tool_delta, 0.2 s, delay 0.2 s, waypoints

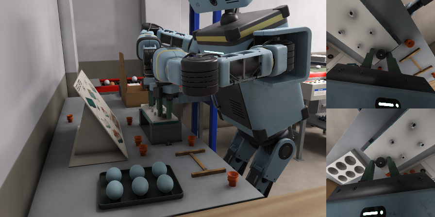R -54 295 1177, 0 100 0, -19 0 -98, 36. L 1 295 981, 0 100 1, 74 0 -67, 36. Base. Camera 404, 0 27 96, 100 2 0

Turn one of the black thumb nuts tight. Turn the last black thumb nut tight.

R500500502500500398500 L501500501500500398500 B500501500
